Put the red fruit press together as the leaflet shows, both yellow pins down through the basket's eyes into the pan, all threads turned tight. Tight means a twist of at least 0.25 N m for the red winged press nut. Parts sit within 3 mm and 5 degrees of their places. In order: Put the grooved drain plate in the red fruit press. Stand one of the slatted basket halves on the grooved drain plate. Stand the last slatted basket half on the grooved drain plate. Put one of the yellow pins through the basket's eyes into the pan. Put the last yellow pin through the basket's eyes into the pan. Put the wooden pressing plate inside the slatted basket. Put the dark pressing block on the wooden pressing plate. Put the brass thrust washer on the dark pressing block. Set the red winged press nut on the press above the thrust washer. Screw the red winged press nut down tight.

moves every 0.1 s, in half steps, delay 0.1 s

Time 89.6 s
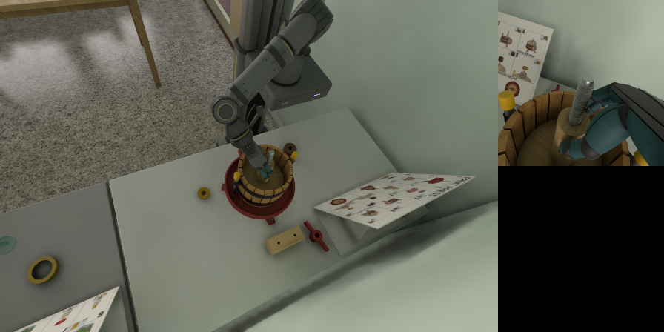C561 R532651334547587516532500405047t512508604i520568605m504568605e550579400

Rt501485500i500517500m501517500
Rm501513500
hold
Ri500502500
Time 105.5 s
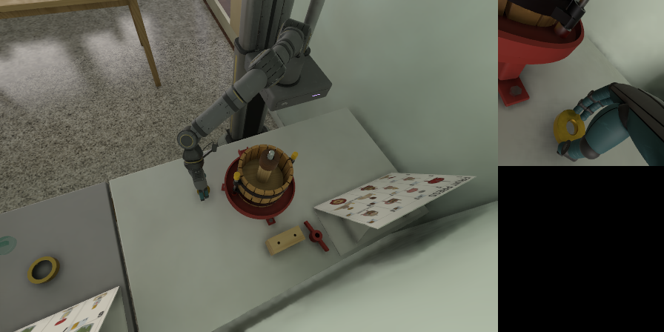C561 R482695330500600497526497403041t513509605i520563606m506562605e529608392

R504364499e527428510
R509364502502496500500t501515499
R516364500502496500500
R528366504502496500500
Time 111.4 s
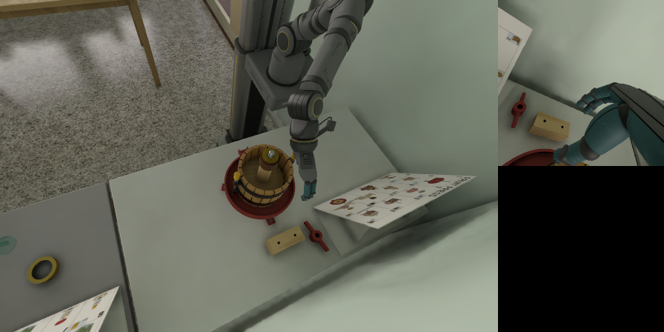C561 R560643312515599497501497400064t513501604i521578606m505577606e577575408

R585582432498538484500
R576594441498536484500
R567604447499534486500e544590461
R556616458499530486500e537592464
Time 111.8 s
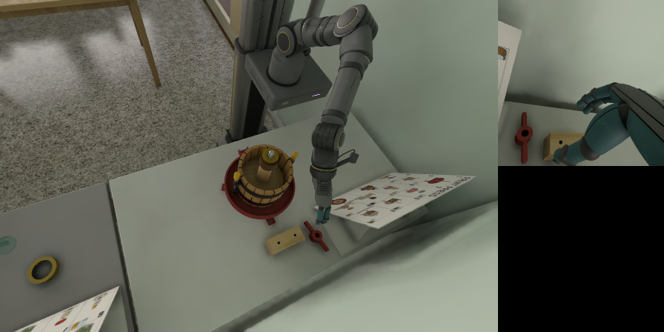C561 R575657300524597492479497402064t513501604i521578606m505577606e585589401

R545622466499528488500
R531626476500524490500
R521622483500522490500
R510602491498516492500
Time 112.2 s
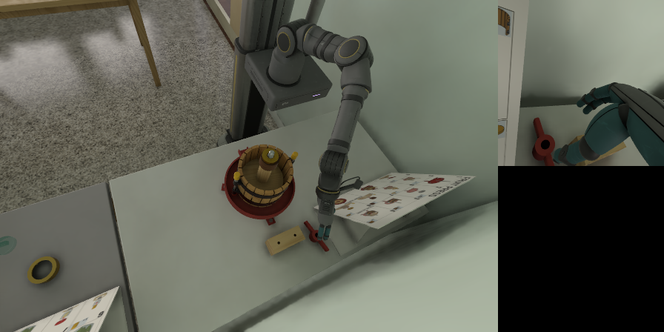C561 R583678294529595488463499407064t513501604i521578606m505577606e589605395

R505576497499512494500
R502542500
hold
hold
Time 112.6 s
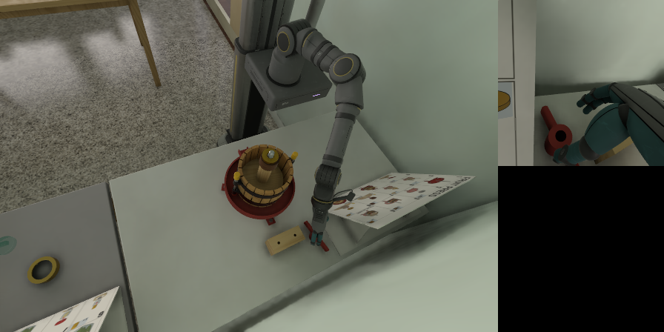C561 R584690293531594486457500410064t513501604i521578606m505577606e588611394

R498500500
hold
R498502500t500503500i499498500m500498500
R502512500t500505500i499496500m500496500
R502526500t500505500m500495500
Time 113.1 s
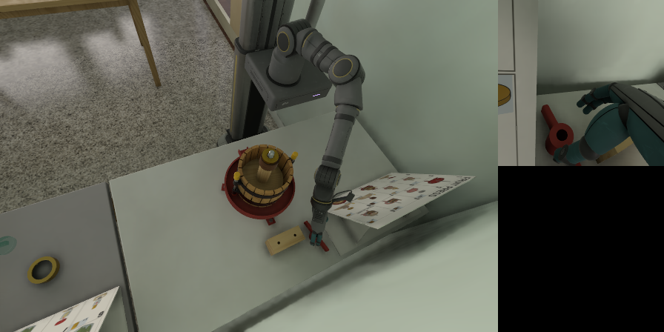C561 R584691293531594485457500410060t513503604i520576606m505576606e588611393

R504540499t500505500i500496500m501495500
R505546497t500505500i500496500m501495500
R503546497t500505500i500496500m500495500
R504538499498498500500t500504500i500496500m500495500
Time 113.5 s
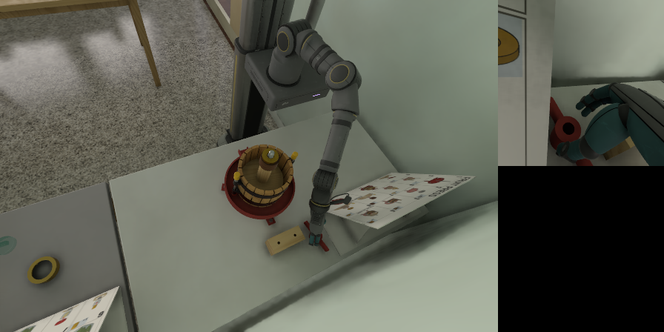C561 R585699293531594486457500410049t513509605i520571606m506570606e587616392

R502524500t500504500i500496500m500494500
Rt500504500i500496500m500494500
Rt500504500i500495500m500494500
Rt500504500i500495500m500494500
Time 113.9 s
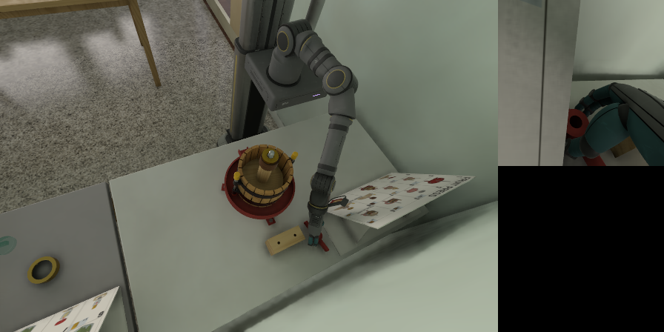C561 R585702293531594485458500409040t513513605i520567606m505563606e586618391

Rt500504500i500495500m500494500
Rt500504500i500495500m500494500
Rt500499500i500494500m500499499
R500498500i500494500
Rt500506499i500498499m500495498
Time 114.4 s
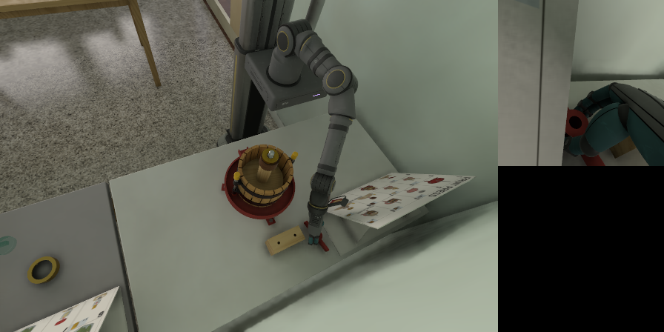C561 R585702293531594485458499409034t513513605i520560606m506559606e586618391

Rt501516497i500495498m500491497
Rt502523494i499492497m499488496
Rt502524494i499490498m499488496
hold
R500496498
R500478500500498500500e507490504
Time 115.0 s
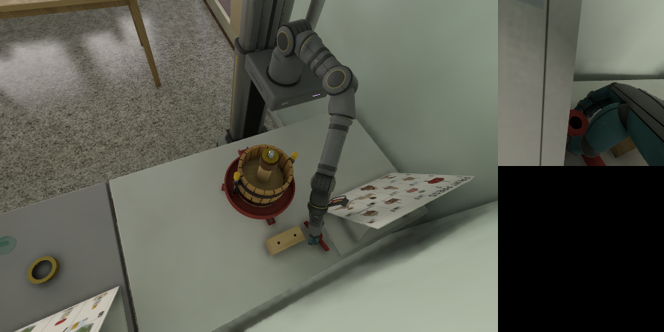C561 R585702293531594485458499409030t513516604i520559605m505558605e586618391

R500456500500496500500
R498418500500492500500
R496390501500488500500
R494372501500484500500
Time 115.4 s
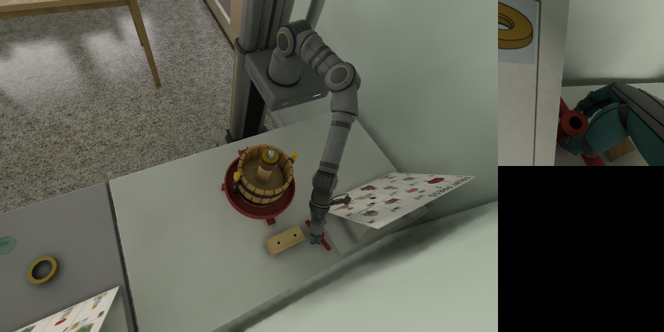C561 R585694293531594486461499408030t513516604i520559605m505558605e587611393

R491366506502482500500
R482366512502480500500e489420523
R472368519502478500500
R459374528500476500500
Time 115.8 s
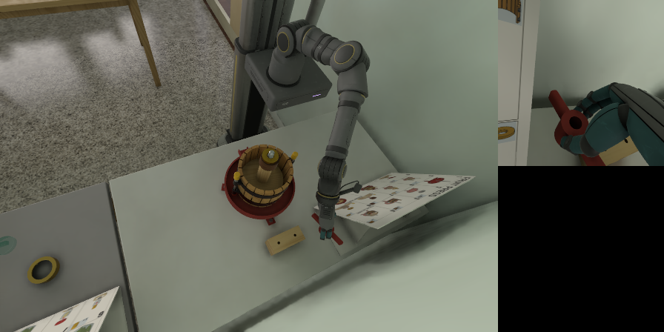C561 R584671294533594490471500404030t513516604i520560605m505558605e585596397

R451380534500472500500
R440386543500470500500
R432394549500470500500
R423404557502468500500e454438532
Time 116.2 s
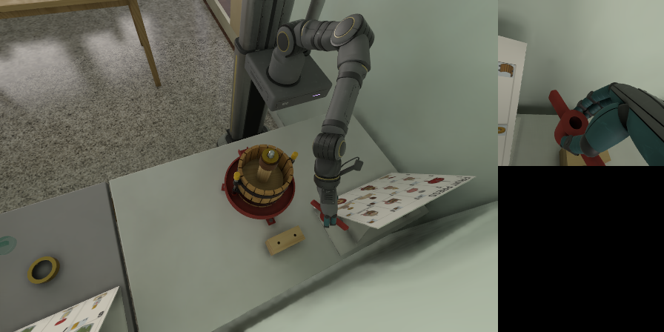C561 R575651301534594495487499401030t513516604i520560605m505558605e578582402

R418414563502468500500
R413420566502466500500
R409426567500466500500
R407426568500466500500
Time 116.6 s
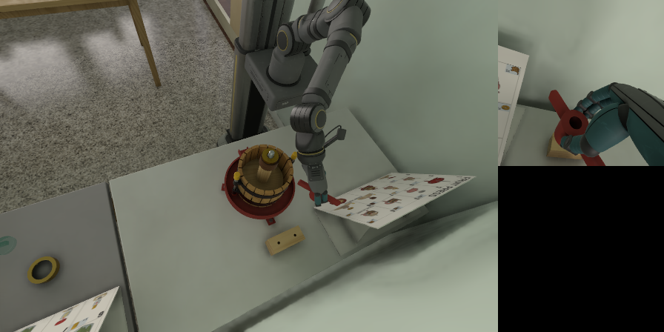C561 R562636312534594502506500400030t513516604i520560605m505558605e569573407

R407428568502466500500
R408428569502466500500
R408432569502468500500
R411446567500468500500
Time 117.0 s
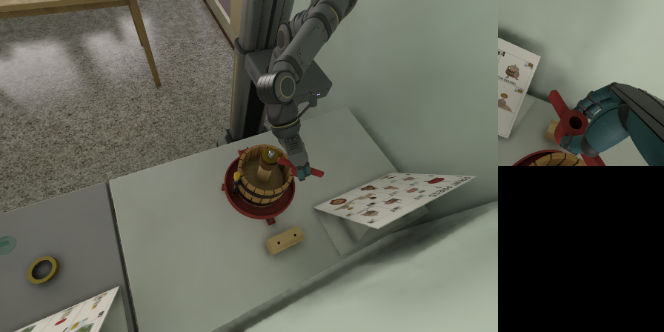C561 R546624324533594508526499403030t513516604i520560605m505558605e560569411

R420468560502470500500e461506493
R444500542502478500500
R470524522
R489528507
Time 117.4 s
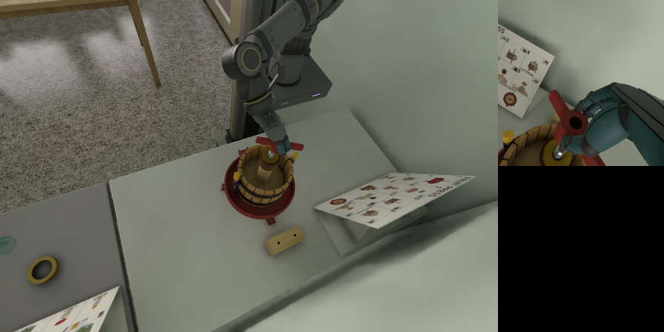C561 R534619333532594513540499408030t513516604i520560605m505558605e555570410

hold
hold
hold
hold
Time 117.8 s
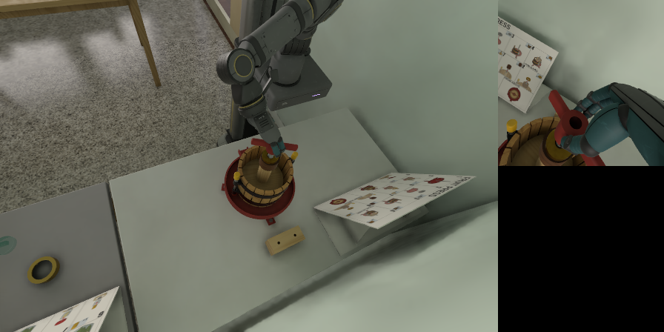C561 R533623334531594514542500409030t513516604i520560605m505558605e555570409

R502506500500500502500
R502512500499500502500
R502516500
R500514500
R500512500
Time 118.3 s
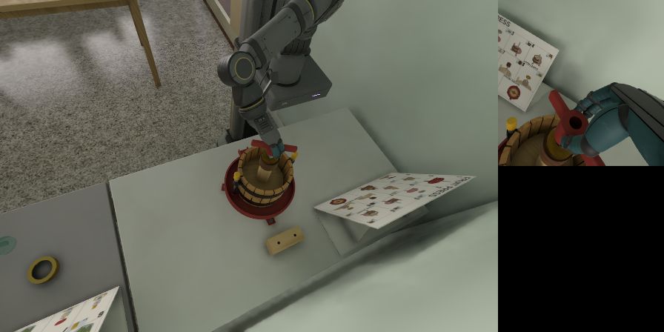C561 R533625334531594514541500409030t513516604i520560605m505558605e555570409

R500512500500502500500
R499508502500516500500
R499502502500530500500
R499500504500542500500
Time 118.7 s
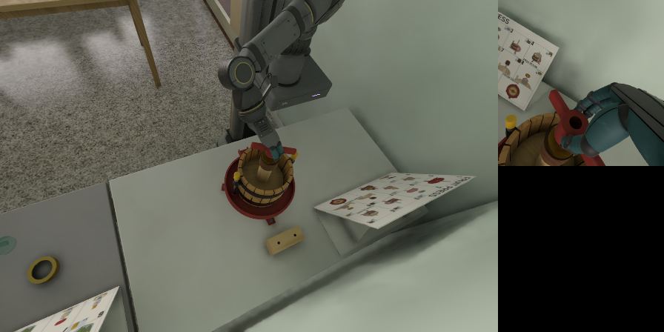C561 R533627334531594512537500407030t513516604i520560605m505558606e556569411

R499500504500546500500
R499500504502546500500
R499500504502546500500
R499500502502546500500e520480542
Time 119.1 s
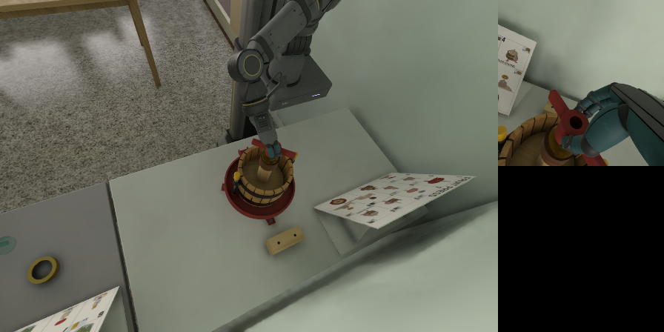C561 R533627334533594504515499401030t513517604i520560605m505558606e559565416

R499500504500546502500
R500500502500546502500
R501500504500546500500
R501500504500546500500
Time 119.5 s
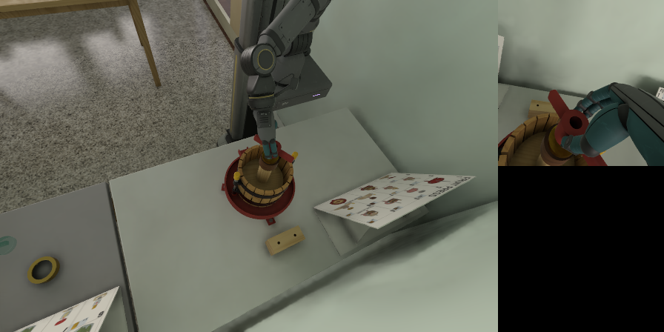C561 R533627334533594495487500401030t513517604i520560605m505558606e562562424

R501500504500546500500
R502500501502546500500e521492528
R502500501502546500500
R502502501502546500500
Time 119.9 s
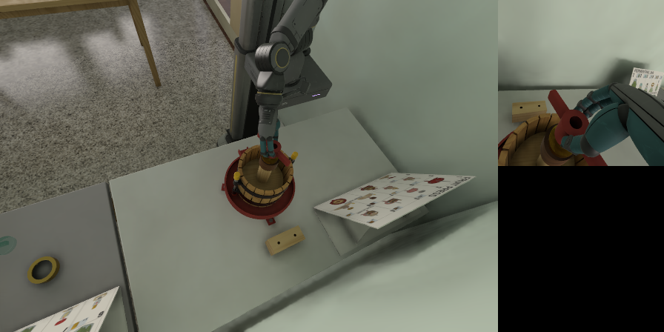C561 R533627335531594485457500410030t513517604i520560605m505558606e565559431

R502502501500546502500t503522494i498489497m500487495
R502500501500546502500
R504500501500546502500
R504500501500546500500
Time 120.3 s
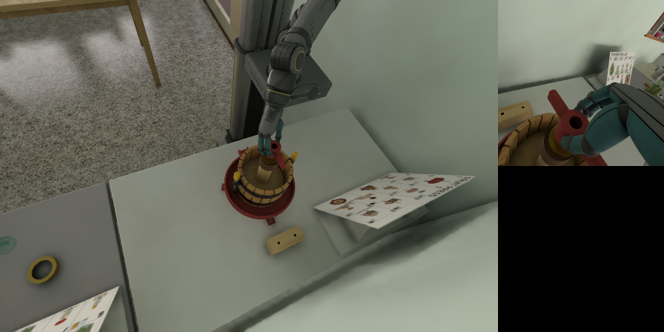C561 R532627335526594479436500423030t513516604i520559605m506558606e572561432

R504500501500544500500
R504500499500532500500
hold
hold
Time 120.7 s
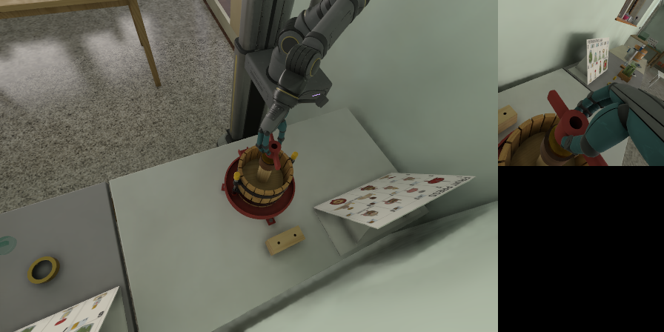C561 R533627335519594472418499443030t512516604i519559605m506558606e587568428

hold
R501502498t503517496i499493498m499490496
Rt501506499i500497499m500496499
Rt500499500i500501500m500501500
Rt500499500i500501500m500501500
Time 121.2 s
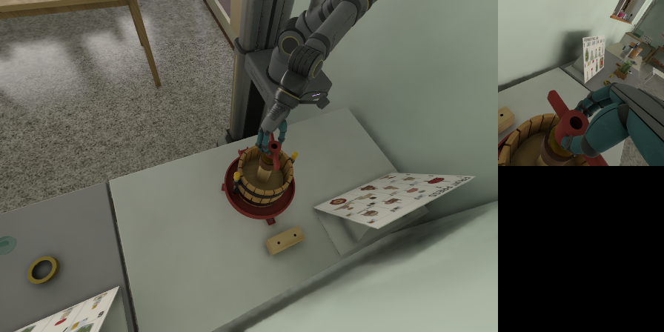C561 R533627335519594472418500443032t512515604i520560605m506559606e587568428

Rt500498500i500502500m500502500
Rt500498500i500502500m500502500
Rt500495500i500506500m500507500
Rt501494500i500508500m500510499
Rt501496500i500506500m500508499
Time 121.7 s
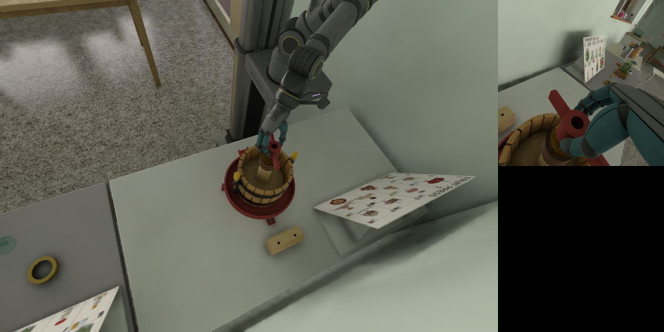C561 R533628335519594472418500443041t512512604i520565605m506564606e587568428

Rm500504500
hold
R500498500
R500496500m499499500
R500488500
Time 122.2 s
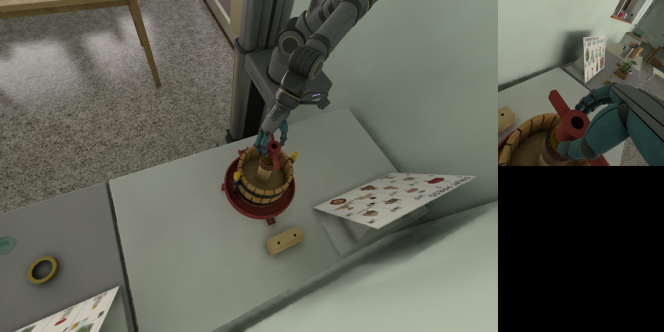C561 R533627335519594472418500443049t513509604i520569605m506570606e587568428

R500478498
R500472498
R500472498
R500480500
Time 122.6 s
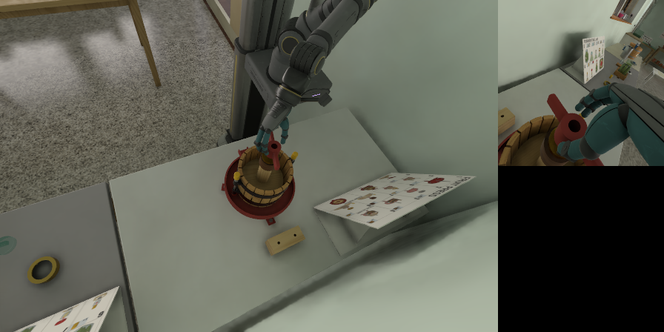C561 R533624335519594472418500443048t513509604i520569605m505570605e588568429

hold
hold
hold
R484502502510500506500t500503500i500497500m500497500
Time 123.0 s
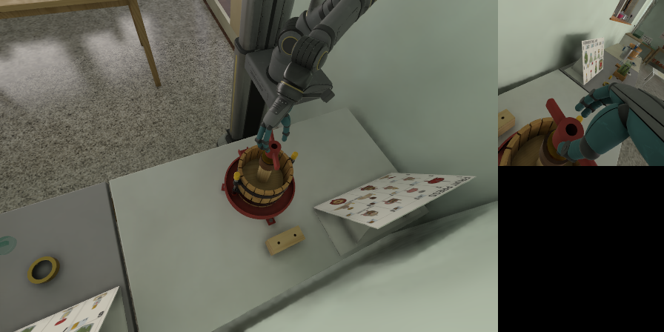C561 R533622335519594472418500443048t513509604i520569605m505570605e588568429

R471502507522500513500t500505500i500495500m500495500
R457504510532500521500t500505500m500495500
R453506511535500525500t500505500i500495500m500495500
R456512515532500523500t500504500i500495500m500495500
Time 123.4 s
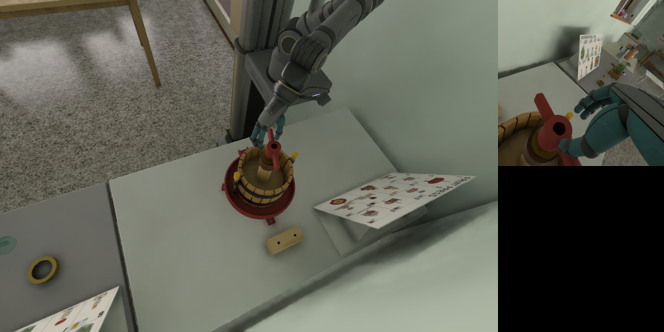C561 R528622337511598484418500443040t513513604i520565605m505565605e588570425

R465518519527500518500t500504500i500495500m500495500
R482526521517500512500t500504500i500495500m500495500
R501530522t500504500i500495500m500495500
R533522533503498503500t500504500i500495500m500495500e534508531
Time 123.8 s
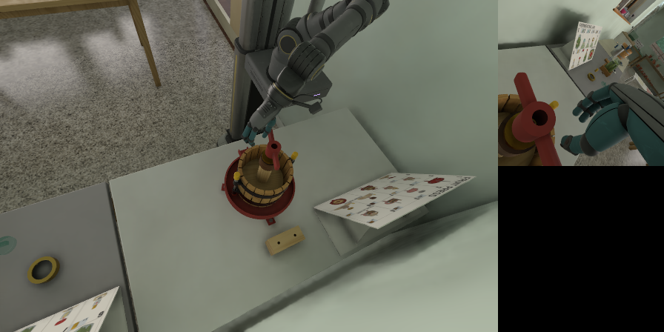C561 R522627341500600500418500443028t513518604i520558605m505558605e590574420

R564510542500496500500t500504500i500495500m500495500e548508554
R589504530502494500500t500504500i500495500m500495500
R600502505500492500500t500504500i500495500m500494500
R592502464500492500500t500504500i500495500m500494500
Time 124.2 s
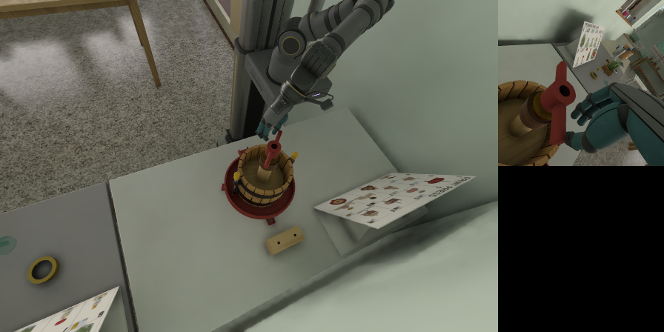C561 R535628346500600500420500441016t513523604i520552605m505552606e599576429

R575502435500492500500t500504500i500495500m500494500
R544502407502492500500t500504500i501494500m500494500
R512502396502492500500t500504500i500494500m501496500
R466504401500494498500t500504500i500494499
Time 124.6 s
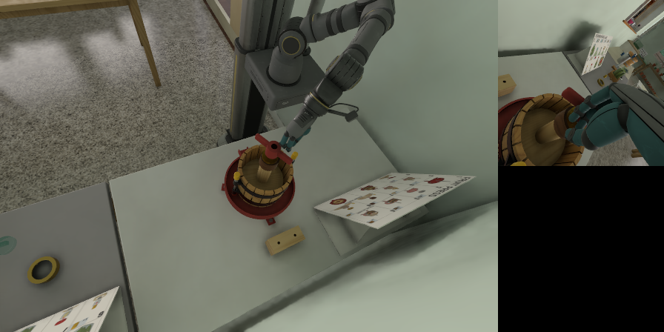C561 R545628333499600501422500437004t513528604i520546606m505543605e599580421

R436502421498492499500t500504500i500495499
R408502452498492499500t500505500i500497500
R397500483498492499500t500505500
R401498526498492499500t500505500e455472494
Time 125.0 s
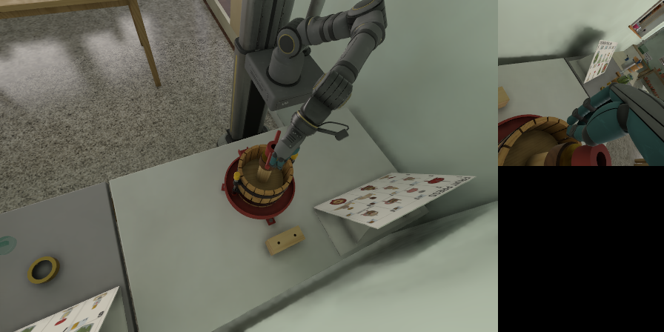C561 R532629323500600500425500434000t513533605i520542606m506541605e588580411

R415498557500492500500t500502499i499498499m500499500
R448498584500492500500t500507497i499496498m499497498
R480498597500494502500t500507497m499496498
R521502598500494500500t500511496i499495498m499495498
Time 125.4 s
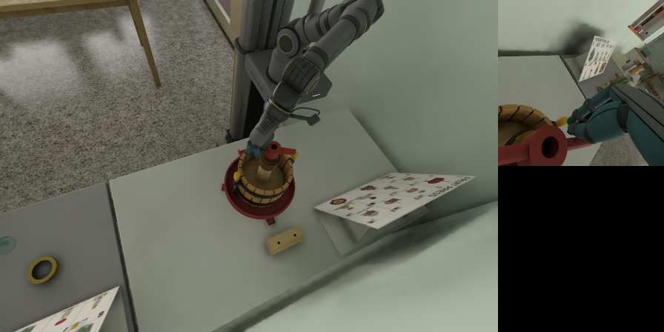C561 R522629335500600500428500430000t513535604i520541605m505541604e585573418

R555504583500494500500t501515494i497492497m499493497
R582504552502492500500
R595502520502492500500i497492497
R596502481502494500500m501495497
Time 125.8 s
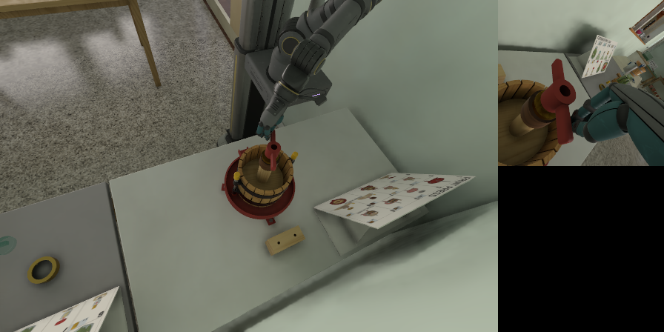C561 R533629346500600500431500427000t512538603i519542605m503539604e592570432

R586502448502494500500t502509496i498493497m501496498
R559502418500494500500t502511495i498492496m501496497e513530450
R526502401500492500500t502512495m500495497e492528426
R484502401500492500500
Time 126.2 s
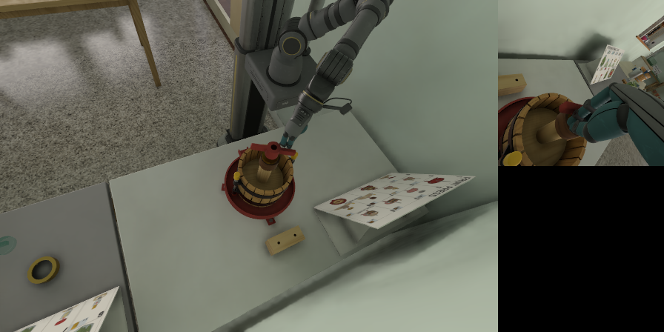C561 R545629335500600500434500425000t513538603i520542605m505539604e596575426

R450502411500492500500i498492497
R420502439500492498500
R402500468498492499500t500509497i498493498m499496498
R399500508498492499500t499500500i499498499m499500500
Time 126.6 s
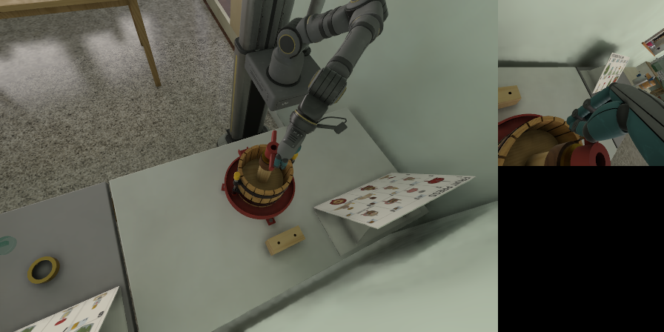C561 R534630323500600501438501422000t514538603i521542605m506539604e586576413

R407498543498492500500t500499500i499499500m499501501
R434498576498494500500t500499500m499502501
R463498595498494500500t500501499e488452569
R505502599500496500500
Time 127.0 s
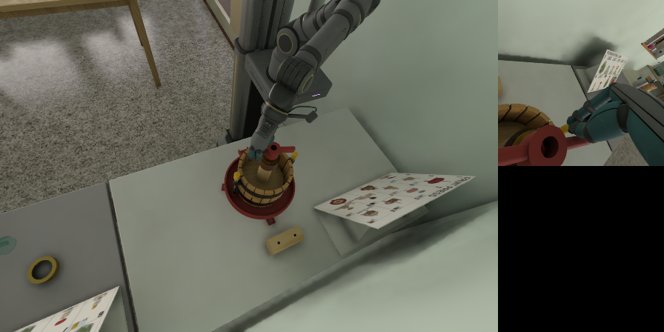C561 R522630333500600499441499419000t513536604i520542606m504541605e580569419

R540504591
R573504565m500500499
R591504538
R598502497i500499500
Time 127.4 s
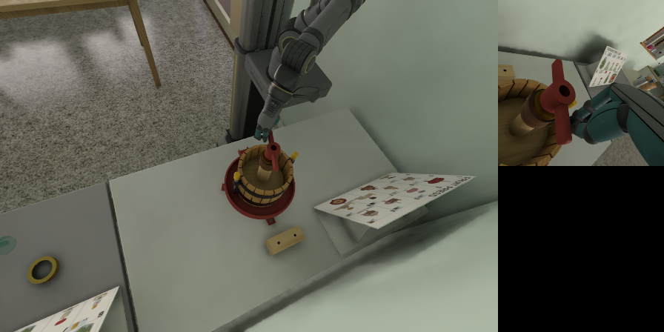C561 R531630346500600499442499419000t513536603i520542606m504541604e587566433

R594500463
R571500427t500507497i499496498m500497499
R542502408t501513495i498493497m500494497
R500502399t501513494i498493497m500494497
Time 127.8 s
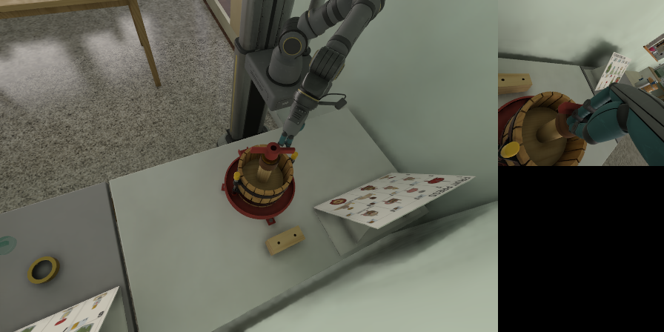C561 R545630337500600500442500419000t513537603i520541605m504539604e593572428

R466504403
R433502426t501512496i497493497e456520420
R409502454e448510436
R400500493t500504499i498497499m500499500e449492467
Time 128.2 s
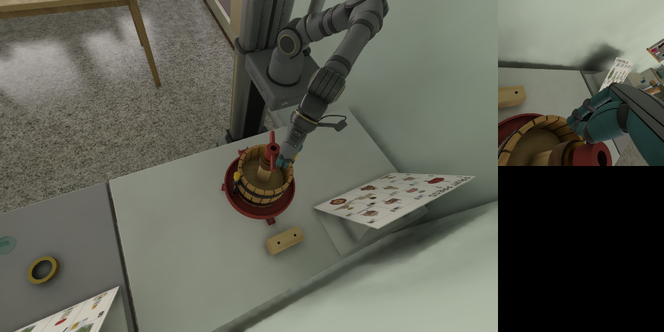C561 R536631323500600501442501419000t513539603i520542605m504539604e587576414

R402498528t500498500i500499500m500502501e454474497
R423498564t499498500e468460530
R449500586e482454556
R489502599i500496499m500498500e504456577
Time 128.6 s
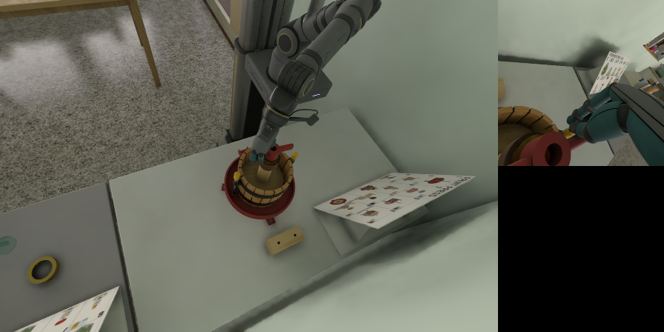C561 R522631331500600500442500419000t513537603i521543606m504541605e580570417

R523502597i500498499m500499500e523466587
R560502578m500501500e545486584
R584502552m500501500e559506568
R598502514i499499500e565524540
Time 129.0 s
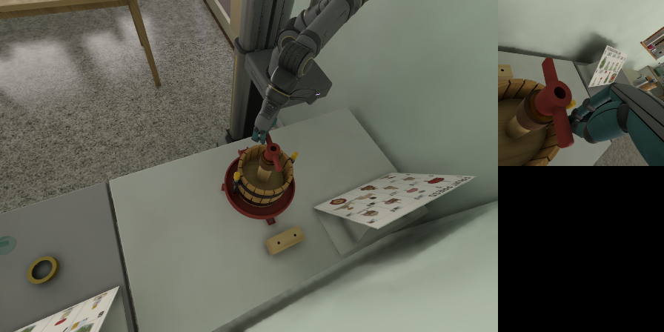C561 R527631345500600499442499419000t513537603i521542605m504541605e584566428

R598502479e558534511
R581502442t500505498i498496499m500497499
R556502417t501511495i497493497m500495497
R517502401t501513494i497492496m500494496
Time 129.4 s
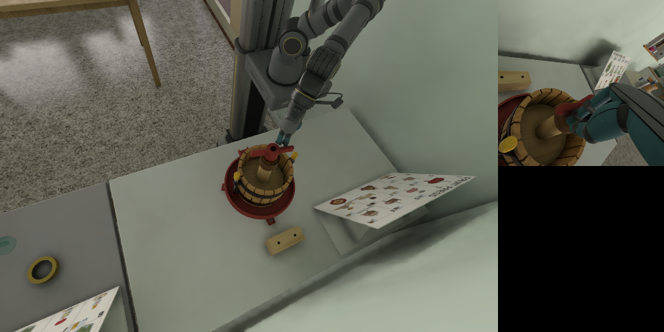C561 R544631339500600500442500419000t513538603i521541605m504539604e594572429

R484502399t501512495i497493497
R445502415i497493497
R425502438
R436500466t500504499i499496499m500499500
